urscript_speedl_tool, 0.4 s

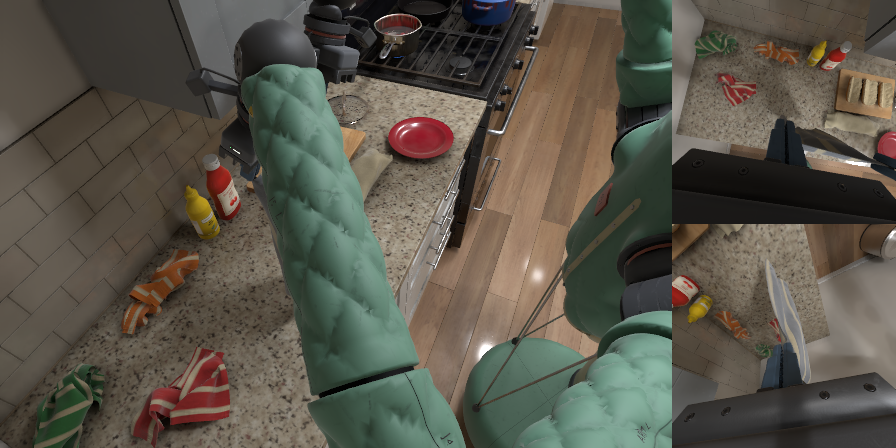R -78 435 598, -27 91 -32, 76 0 -65, 2. L -164 432 477, -37 91 20, 47 0 88, 2. Base. Camera 1366, -6 76 64, 100 8 0

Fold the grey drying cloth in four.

speedl(in_tool([0.000, 0.000, 0.000, 0.00, 0.00, 0.00]), a=5) # right
rq_move(255) # right
speedl(in_tool([0.000, 0.000, 0.000, -0.01, 0.00, 0.01]), a=5) # left
rq_move(252) # left
set_base([0.000, 0.000, 0.000])
